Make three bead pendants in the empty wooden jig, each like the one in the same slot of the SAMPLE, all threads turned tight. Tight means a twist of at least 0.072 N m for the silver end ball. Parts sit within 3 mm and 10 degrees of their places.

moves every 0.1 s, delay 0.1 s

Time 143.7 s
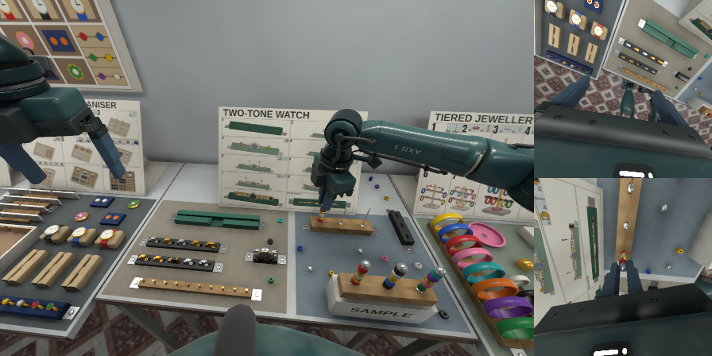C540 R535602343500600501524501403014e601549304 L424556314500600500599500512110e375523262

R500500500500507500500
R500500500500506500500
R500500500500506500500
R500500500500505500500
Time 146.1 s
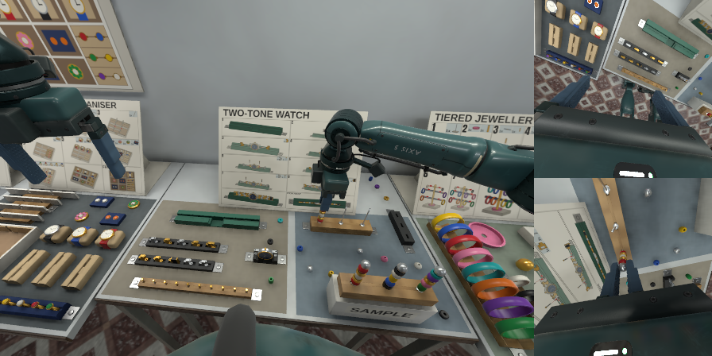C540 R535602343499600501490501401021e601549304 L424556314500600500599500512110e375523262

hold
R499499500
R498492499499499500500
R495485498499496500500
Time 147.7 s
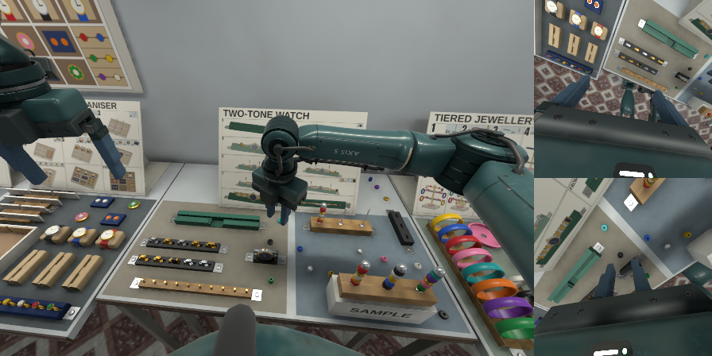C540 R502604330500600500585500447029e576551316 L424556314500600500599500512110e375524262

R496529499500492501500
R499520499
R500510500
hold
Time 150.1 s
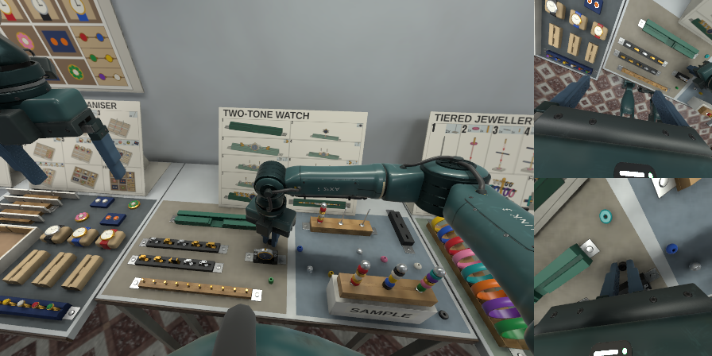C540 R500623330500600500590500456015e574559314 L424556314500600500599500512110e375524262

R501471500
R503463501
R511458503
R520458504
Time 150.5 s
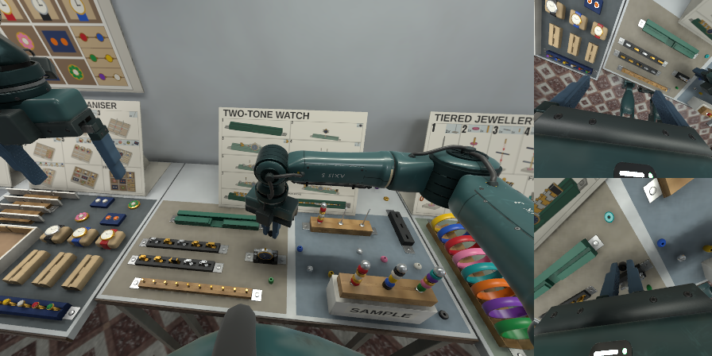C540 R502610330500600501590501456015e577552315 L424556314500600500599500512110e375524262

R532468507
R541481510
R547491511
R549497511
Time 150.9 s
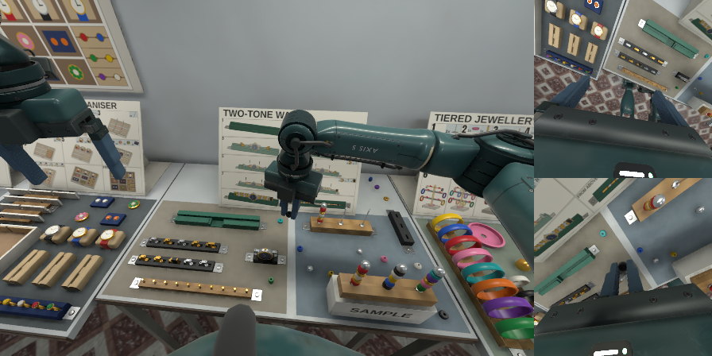C540 R517597334499600501590501456015e591547310 L424556314500600500599500512110e375524262

R549500512
R548501511
R545501510e528495479
R539500509
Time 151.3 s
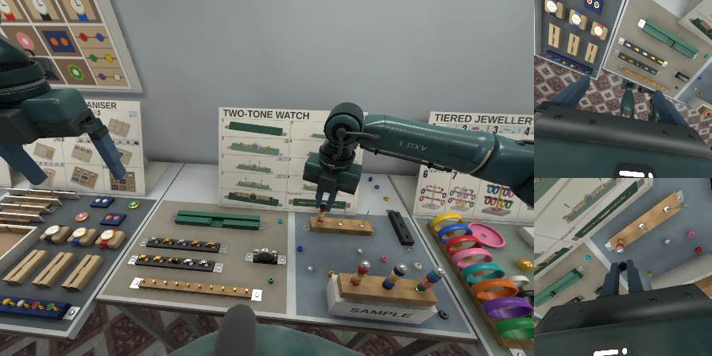C540 R538597339499600501590501456015e605546300 L424556314500600500599500512110e375524262

R529499507
R519500505
R510500503
R503500501
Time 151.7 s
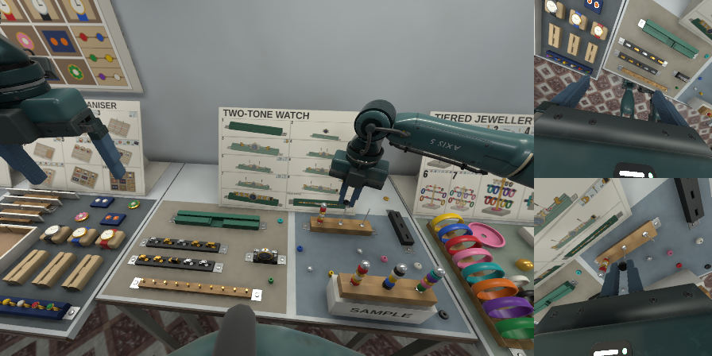C540 R549597342500600501590501456015e610546296 L424556314500600500599500512110e375523262

hold
hold
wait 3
R500505500
R500511500
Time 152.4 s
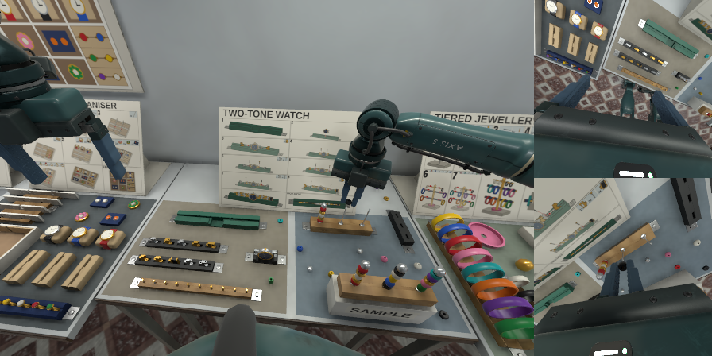C540 R550597342500600501590500456015e610546296 L424556314500600500599500512110e375523262

R500512500501500500500
R500512500
R500515500
R500520500
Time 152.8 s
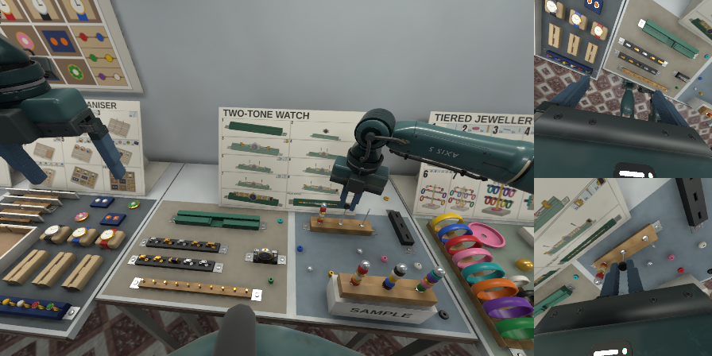C540 R550603342500600502590501456015e610548296 L424556314500600500599500512110e375523262

R500526500
R500528500
R500524500
R500517500
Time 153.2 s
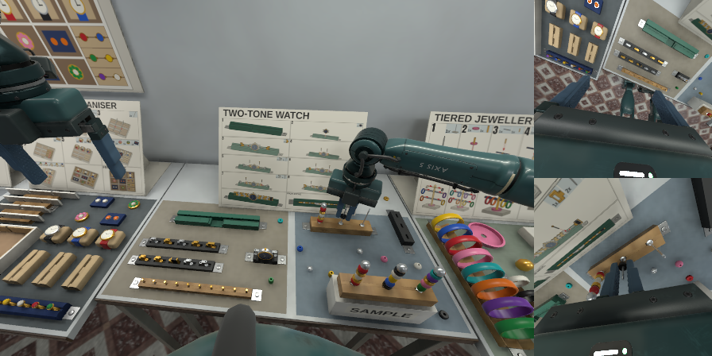C540 R550614342500600501590501456015e610552296 L424556314500600500599500512110e375523262

R500508500
hold
R500500500
hold
R500500500500500500515
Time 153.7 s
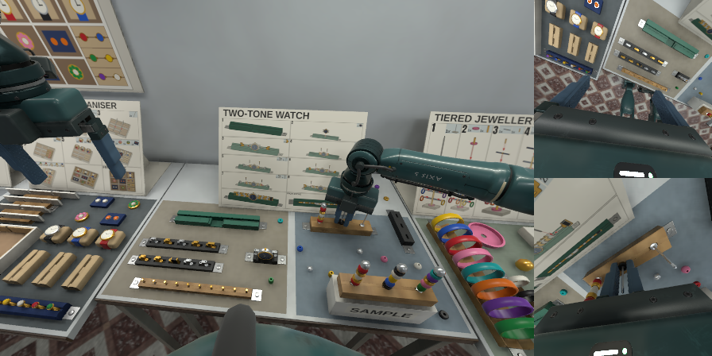C540 R550617342500600502590501456015e610553296 L424556314500600500599500512110e375523262

hold
hold
hold
R500498500
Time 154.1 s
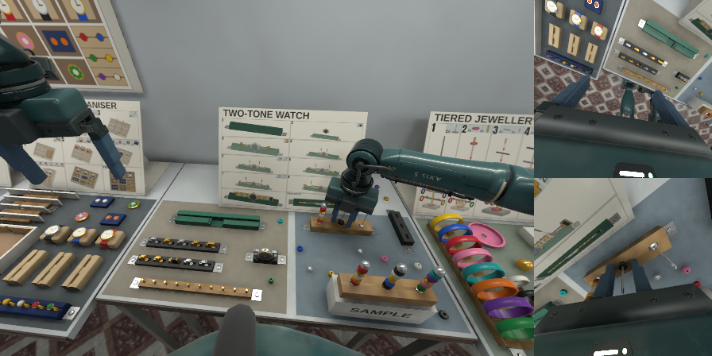C540 R550617342500600502590501456030e610553296 L424556314500600500599500512110e375523262

R500490500
R500480500
R500467500
R498458499
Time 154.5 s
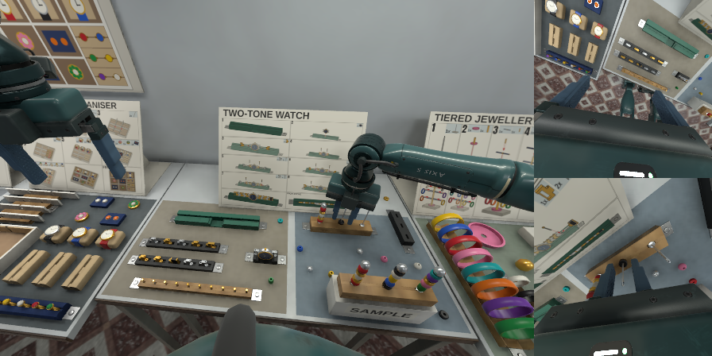C540 R550611342500600502590501456030e610550296 L424556314500600500599500512110e375523262

R485462492e496483506
R471473483e487488513
R460486477
R455498475
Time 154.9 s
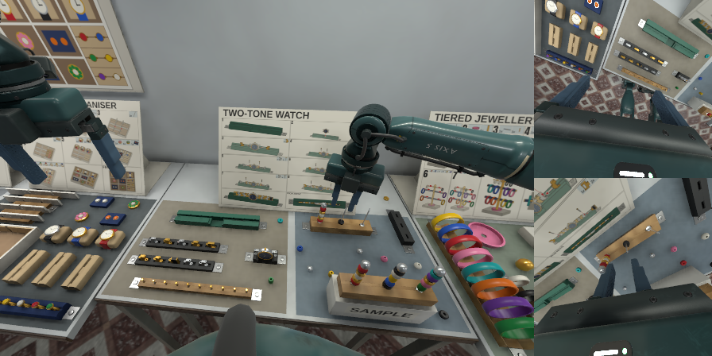C540 R541596337500600502590501456030e606546300 L424556314500600500599500512110e375524262

R454510474
R458520476
R471531483
R484539491
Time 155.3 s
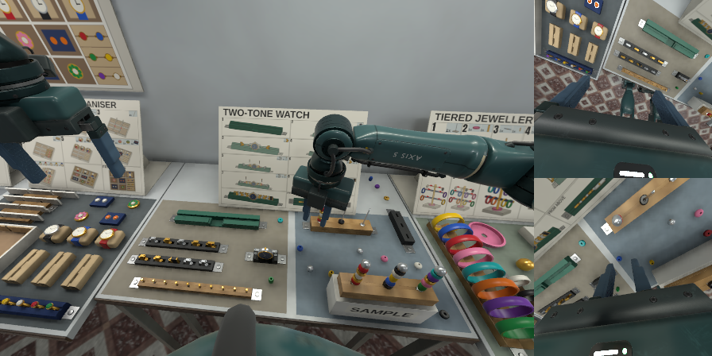C540 R522601326500600502590501456030e595550308 L424556314500600500599500512110e375523262

R494534496
R498523499
R500512500
hold
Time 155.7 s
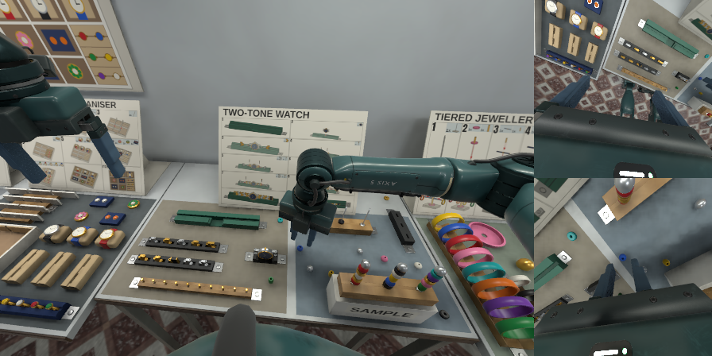C540 R520614324500600501590501456030e593555308 L424556314500600500599500512110e375523262

hold
hold
hold
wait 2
R500509500499500500500
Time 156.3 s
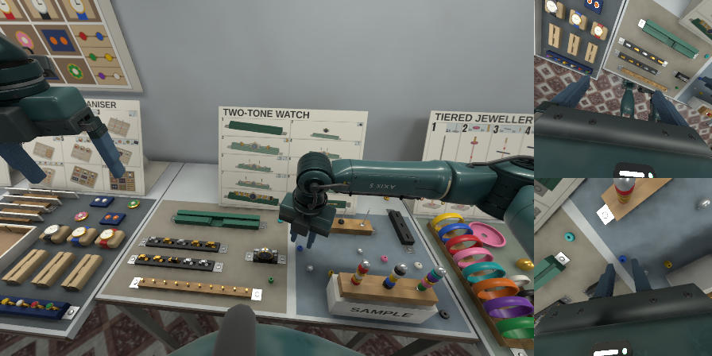C540 R520615324500600501590501456030e594555307 L424556314500600500599500512110e375523262

R499518501
R499520500
R500517500e499505499
R501510500e498501500
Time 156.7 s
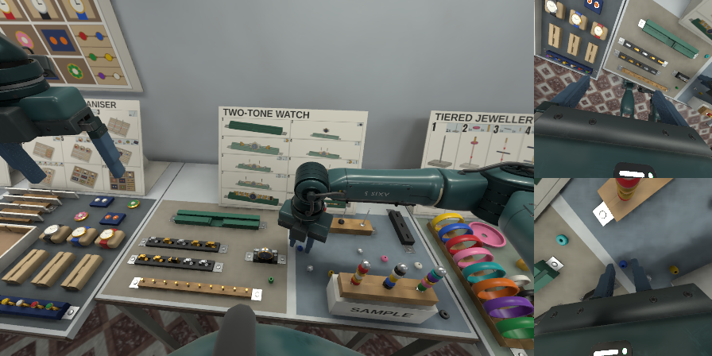C540 R519622325500600500590500456030e593559307 L424556314500600500599500512110e375523262

hold
R500500500
hold
R500500500500500500482
hold
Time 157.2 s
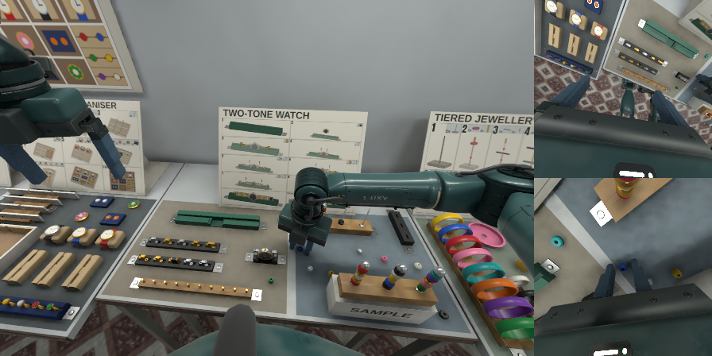C540 R520624325500600500590500456028e593559307 L424556314500600500599500512110e375523262

hold
hold
R500499500
R500492500500499500496
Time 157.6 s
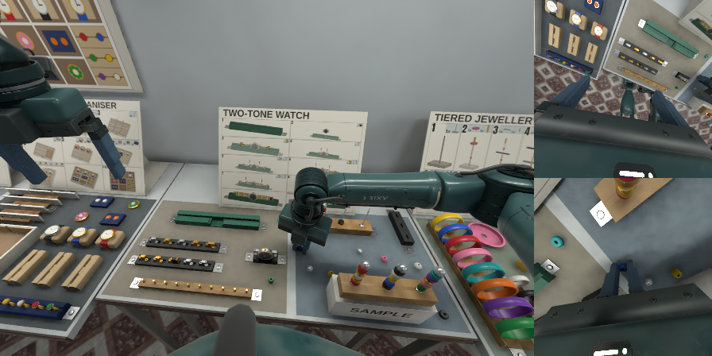C540 R520624325500600500590500456015e593559307 L424556314500600500599500512110e375523262

R500483501500498500500
R500472500500495500500
R502464501500491500500
R508459504500484500500
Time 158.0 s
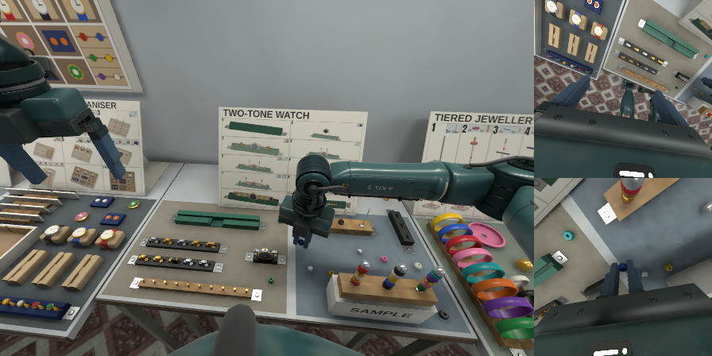C540 R520612325500600501593501463015e594554308 L424556314500600500599500512110e375523262

R515459508500478500500
R524468514500473500500
R531479518499471500500
R536489521499470499500
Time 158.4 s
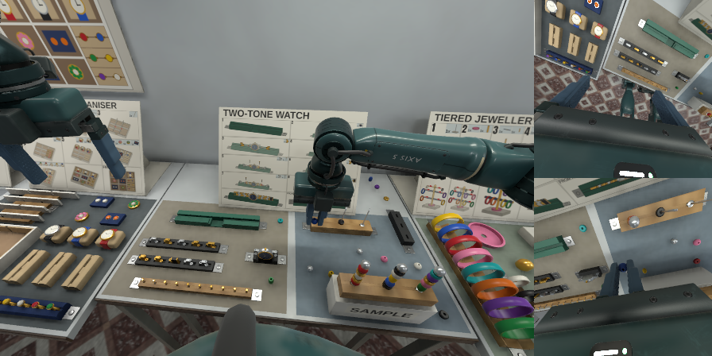C539 R531595334500600501600500501015e602544307 L425554318500600500599500512110e375521266

R537496521500471499500
R535499520501475500500
R532500518501481500500
R525501514500489500500
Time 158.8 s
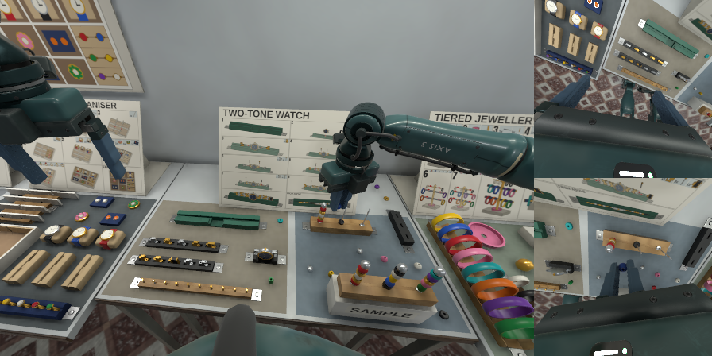C540 R545597339500600501593500537015e609546298 L424556314500600500599500512110e375523262

R516501509
R508500505
hold
hold
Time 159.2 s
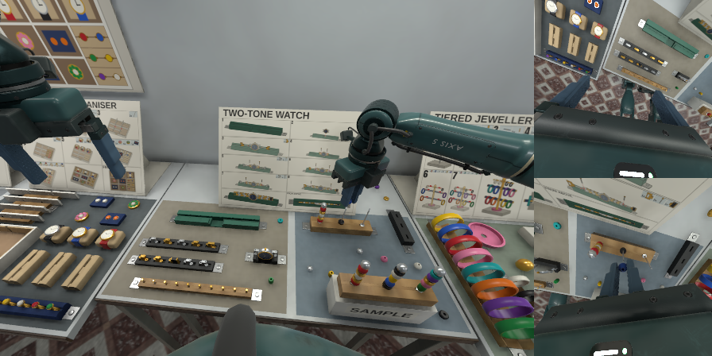C540 R550597342500600501592500540015e610546296 L424556314500600500599500512110e375523262

hold
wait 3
R500505500
R500510500e500500500
R500511500
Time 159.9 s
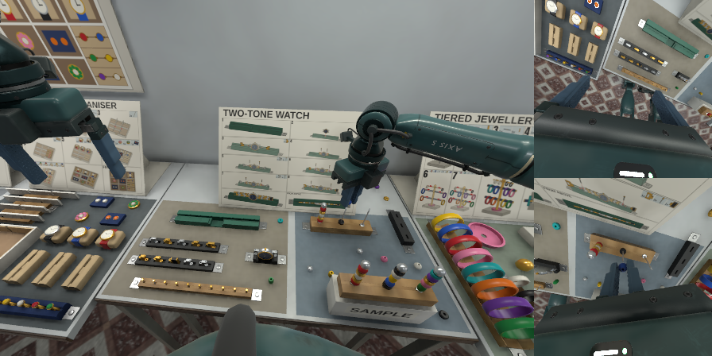C540 R550599342500600501592500540015e610546296 L424556314500600500599500512110e375523262

R500510500
R500514500
R500518499
R500522499
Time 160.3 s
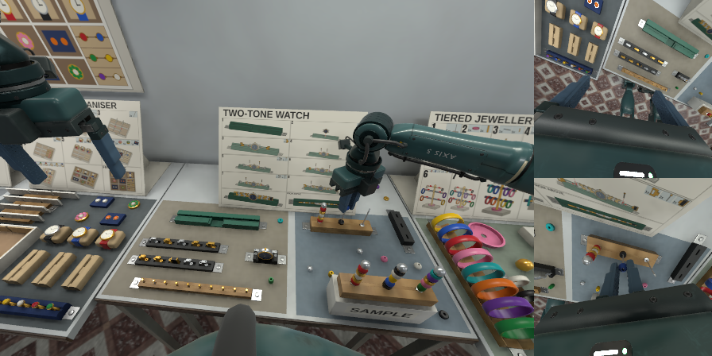C540 R550605342500600501592500540015e610548296 L424556314500600500599500512110e375523262

R500525500
R500522500
R500516500
R500508500
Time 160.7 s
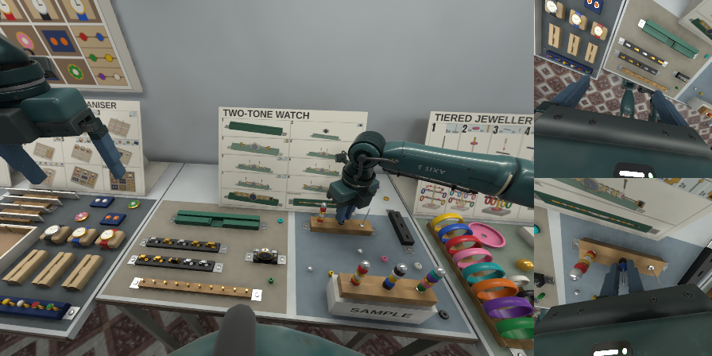C540 R550614342500600501592500540015e610551296 L424556314500600500599500512110e375523262

hold
hold
hold
R500499500500499500514
hold
